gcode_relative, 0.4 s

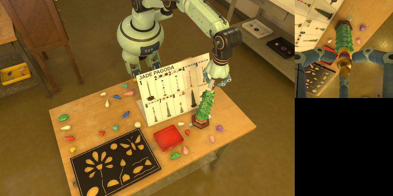R 657 2 300, 1 0 -100, 100 6 1, 34, tips 0 -25 133, 21 13 132, -21 13 132. Base. Camera 1085 -526 1029, -55 26 -79, 45 89 -2

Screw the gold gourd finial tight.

G91 G1 X0.0 Y0.0 Z0.0 A-0.7 B0.2 C46.8 S33.8
